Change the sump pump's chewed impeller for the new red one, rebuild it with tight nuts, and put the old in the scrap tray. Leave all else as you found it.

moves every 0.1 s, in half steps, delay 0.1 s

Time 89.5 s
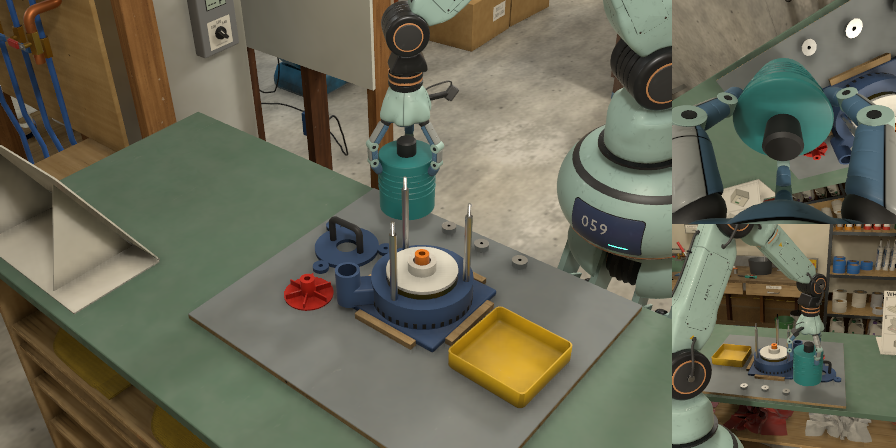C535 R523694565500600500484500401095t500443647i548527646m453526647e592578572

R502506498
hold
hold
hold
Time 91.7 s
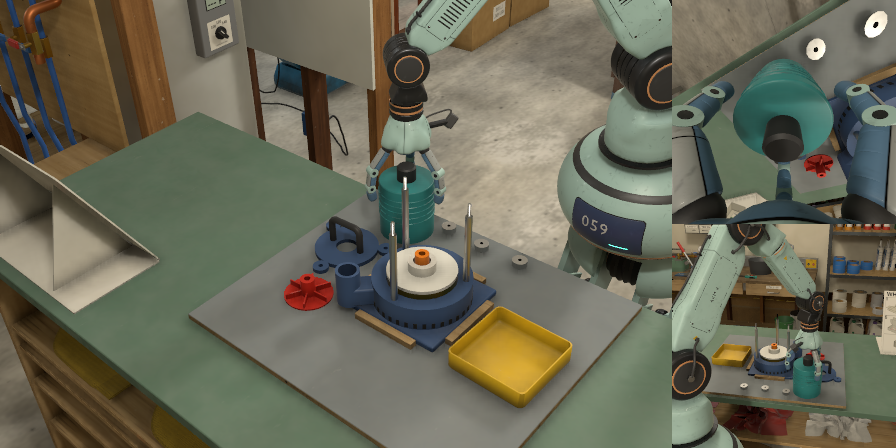C535 R524706565500600500484500401121t500431647i560534647m441534647e586582571

R500454500t500505500i495498500m504498500
R500426500t500511500i490495500m509495500
R502408496t500511500i490494500m509495500
R502398482t500508500i490494500m509495500
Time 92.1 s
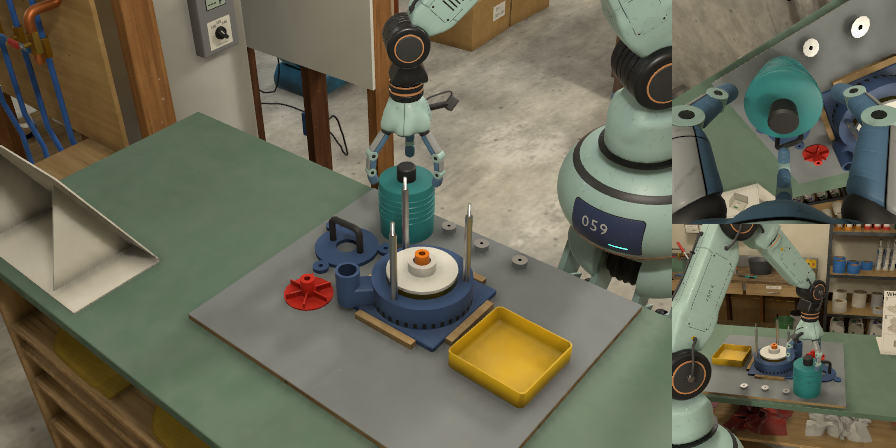C535 R524694565500600500484500401108t500438647i554531647m446531647e591579571

R500402464t500505500i490494500m509495500
R501412442t500504500i490494500m510494500
R503424426t500505500i490494500m510494500
R503436414t500507500i490494500m510494500
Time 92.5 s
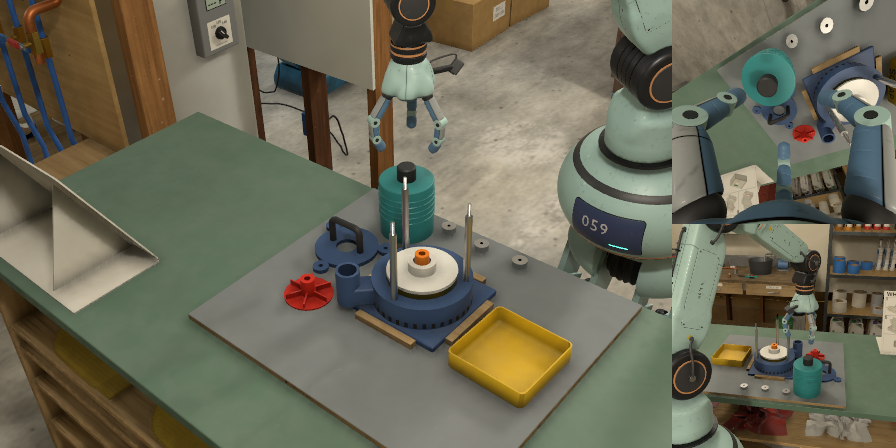C535 R524673556500600500484500401087t500445647i543524647m456525647e601574571

R503448404t500508500i489494500m510494500
R503462398t500509500i489494500m511494500
R503472394t500512500i489494500m511494500
R503488394t500512500i495497500m506496500
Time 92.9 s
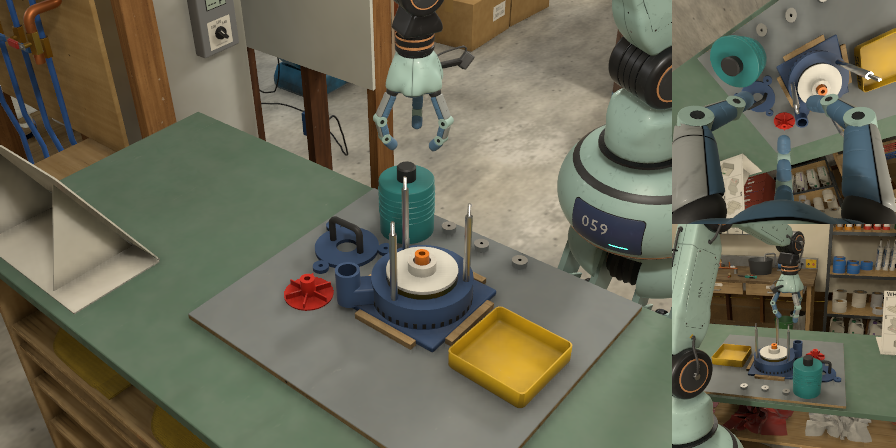C535 R525663535500600501484501401062t500455647i531518647m468518647e603574566

R503506398t500512500i495497500m505497500
R503532416t500503499i498499499m503498499
R501554440t500511497i483490494m517490494
R500578468t500505500i499499500m502499500
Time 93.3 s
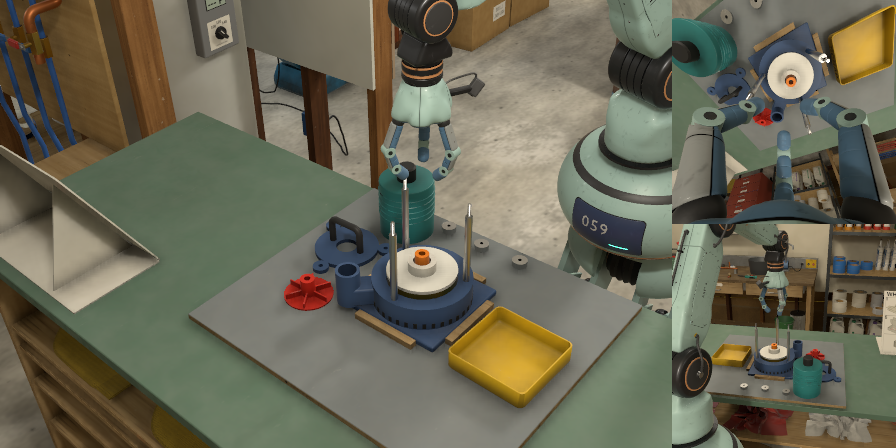C535 R526666515500600501484501401045t500466646i525514646m474515647e598578558

R500596490t500504501
R500600500t500501500i501501500m499501500
R500590502t500501500i504502501m497502501
R500564500t500501500
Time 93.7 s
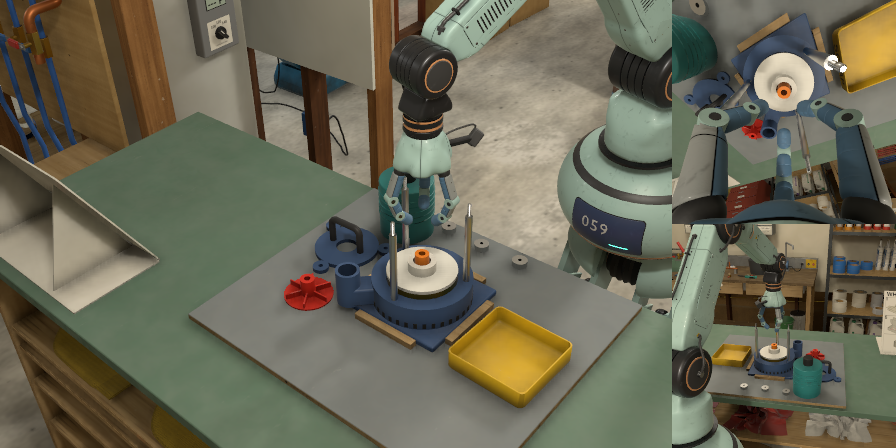C535 R526689512500600501484501401035t500472646i521512645m479512646e591584552

R500540500
R500520500
hold
hold
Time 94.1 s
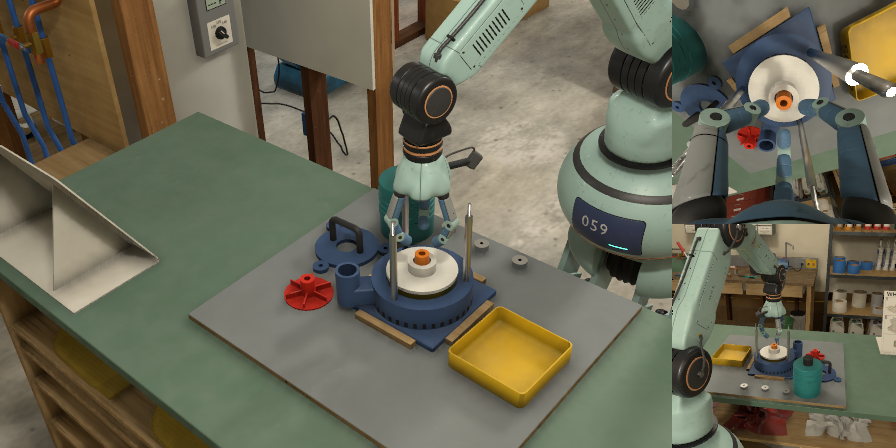C535 R526694512500600500484500401039t500472646i524514646m476514647e589585551

hold
hold
R500512500
R500526500
R498538500
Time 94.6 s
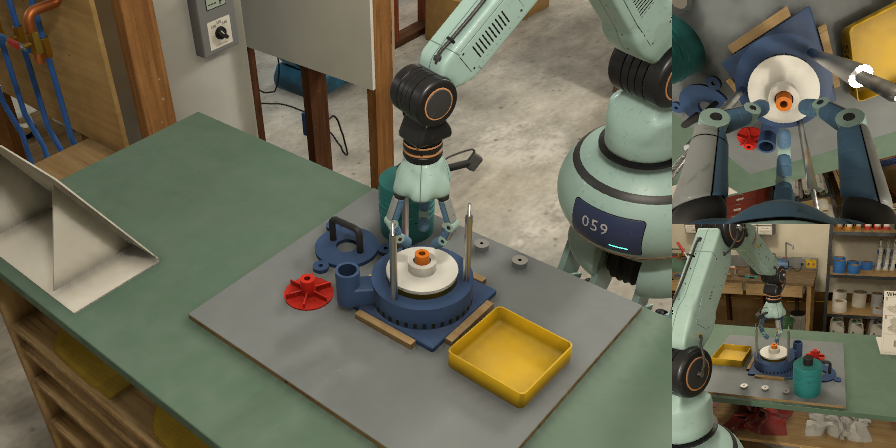C535 R526697512500600500484500401039t500472646i524514646m476514647e588586550

R498544500
R500534500
R502522500
R500510500
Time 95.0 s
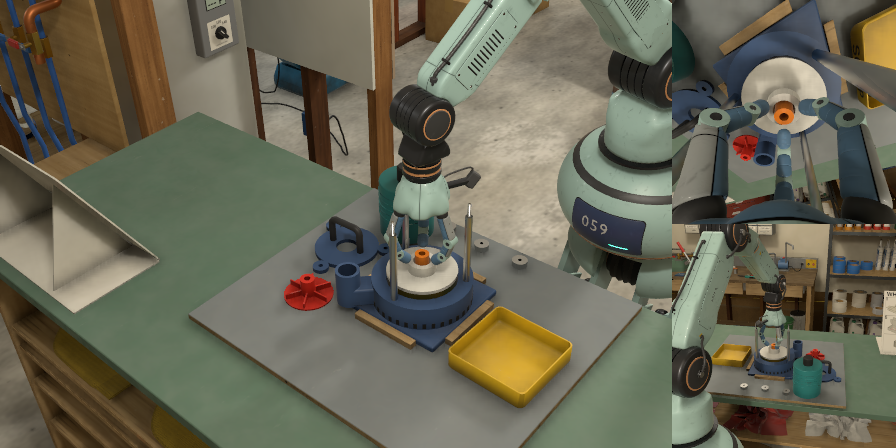C535 R526704512500600500484500401039t500472646i524514646m476514647e585589549

hold
hold
Rt500506500i495498500m505497500
Rt500512500i490495500m511494500
Rt500512500i490494500m510494500
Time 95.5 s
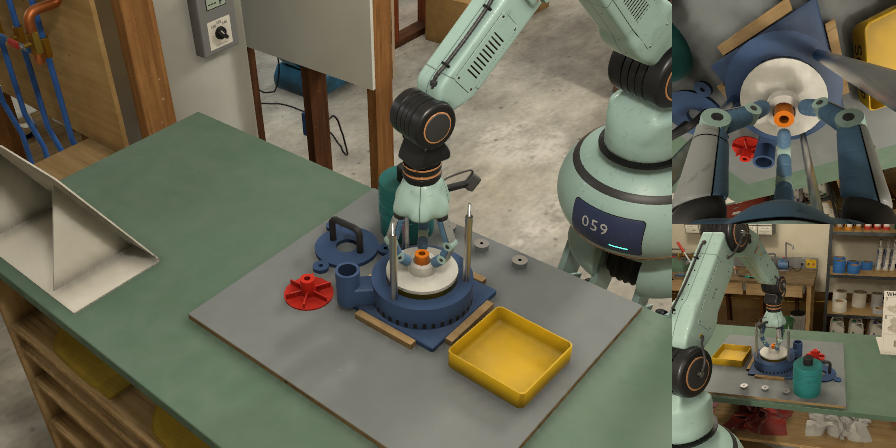C535 R526704512500600500484500401035t500475647i523513647m478513647e585589549

Rt500502499i497498499m504498498
Rt500505498i492496497m508495496
Rt500509495i488493493m512493493
Rt500511495i486492493m513492493
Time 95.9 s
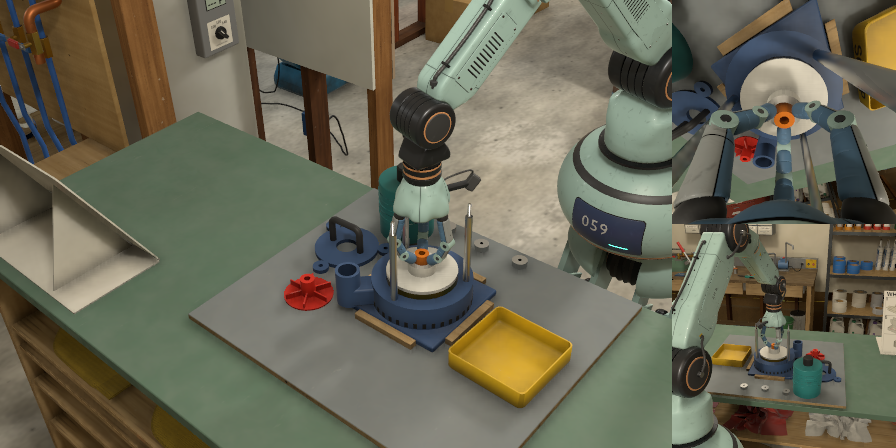C535 R526704512500600500484500401019t500482646i516509646m485508646e585589549

Rt500510496
Rt500509496
hold
Ri488494494m513493494
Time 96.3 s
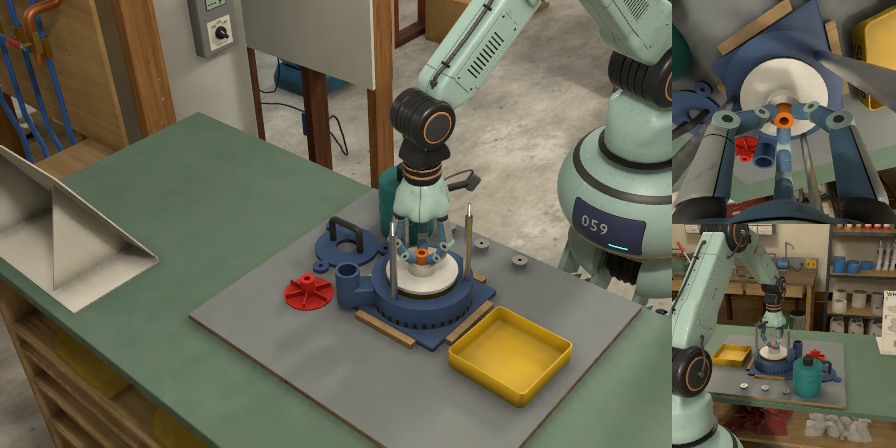C535 R526704512500600500484500401018t500483646i515508646m485508646e585589549

hold
hold
R500498500
R500480500
R500458500
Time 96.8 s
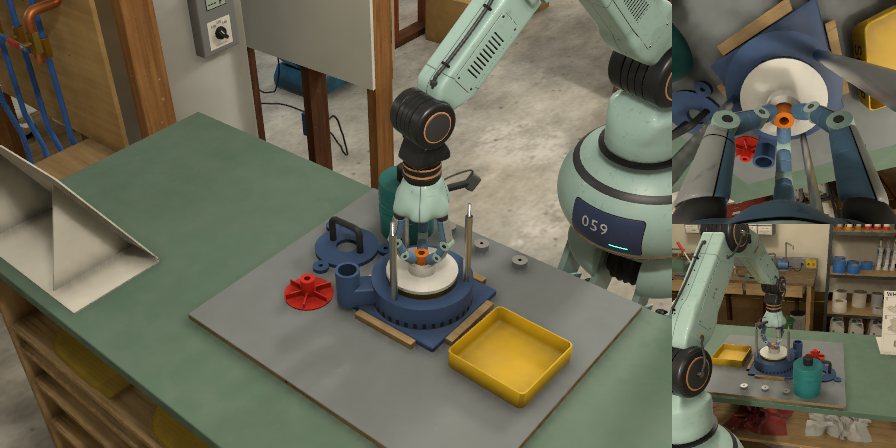C535 R526704512500600500484500401018t500483646i515509646m485508646e585589549

R502432500
R502412502
R500398502
R500394500
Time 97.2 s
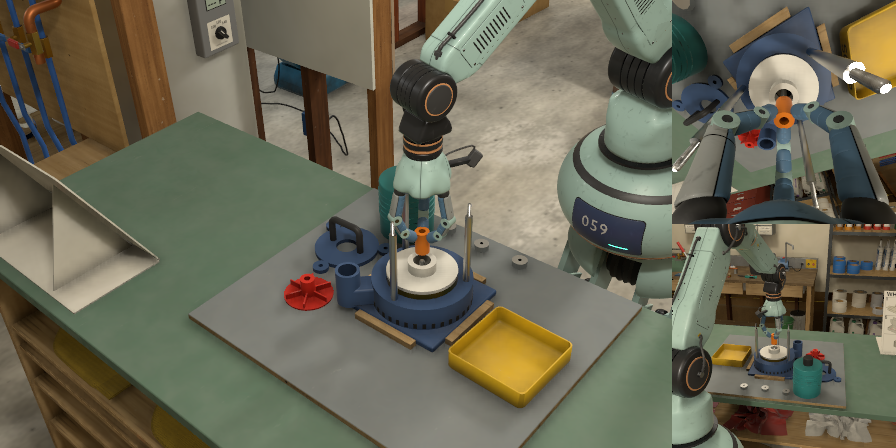C535 R526691512500600500484500401018t500483646i515509646m485508646e590584552

R500394500
R502398500
R510412506
R520430514m514494493
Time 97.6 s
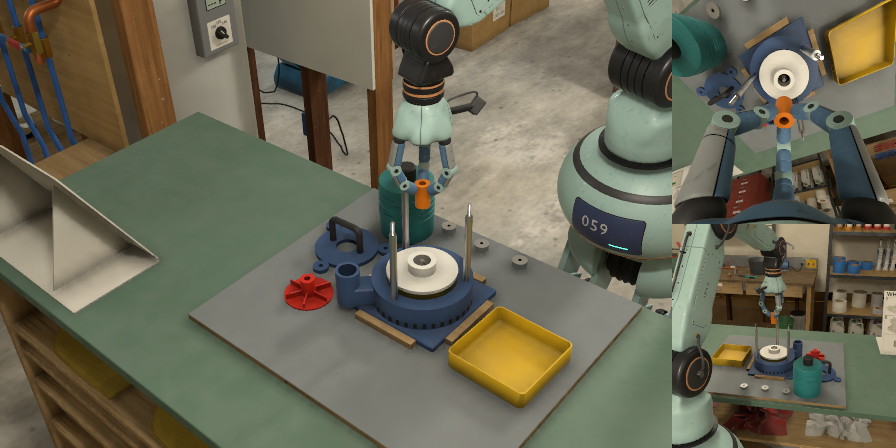C535 R526668512500600500484500401018t500483646i515509646m485508646e597579556

R542452528
R566476541
R578506549
R582532551
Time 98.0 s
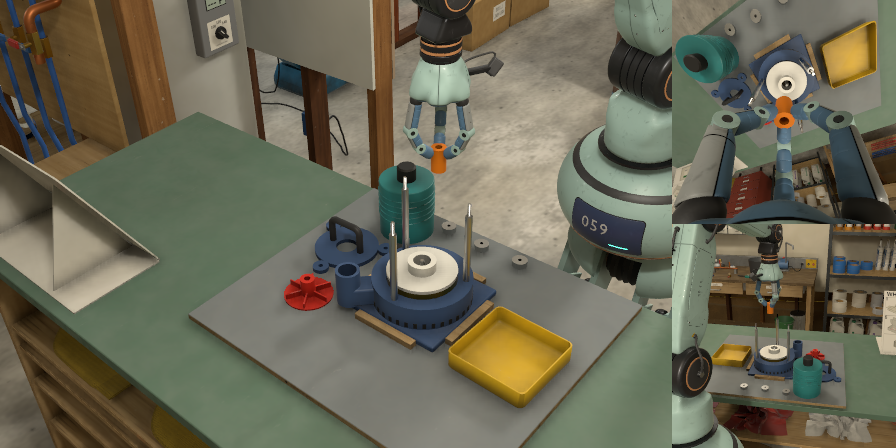C535 R535657518500600500484500401018t500483646i515509646m486508646e607573562

R574554549
R566568543
R556582534
R546590528
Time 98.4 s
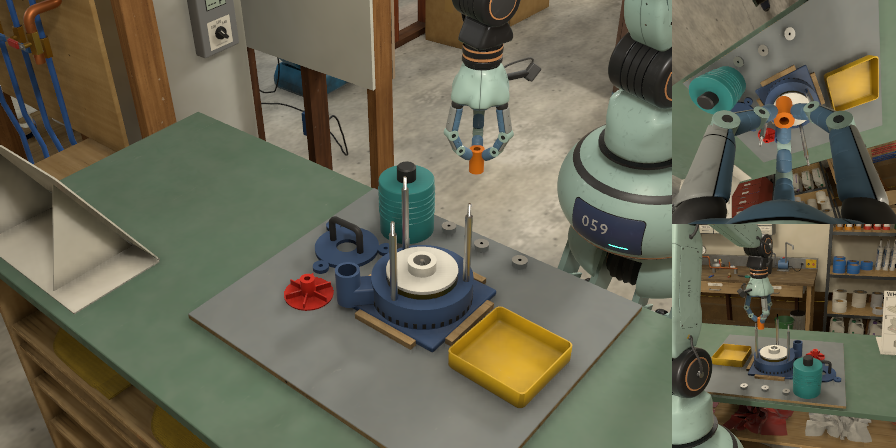C535 R552670530500600500484500401018t500483646i515509646m486508646e620569570

R534598522
R526598516500502500500
R518604512
R512604508
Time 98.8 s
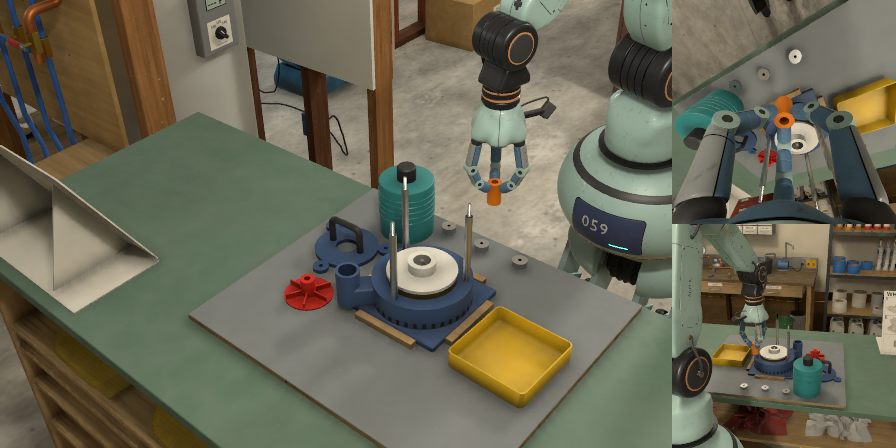C535 R559688534500600500483500401018t500483646i515509646m486508646e616570568

R506596504
R502584502
R500562502
R500538500
